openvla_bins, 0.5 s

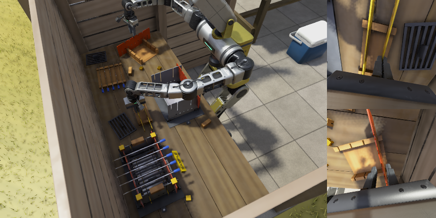R -218 -541 1524, 4 56 83, -68 -59 43, 26. L -155 8 1268, 5 55 83, -94 31 -16, 2. Base. Camera 1096, -4 -56 -83

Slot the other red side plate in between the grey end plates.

128 128 128 128 128 128 60 150 74 68 128 126 127 1 128 128 128
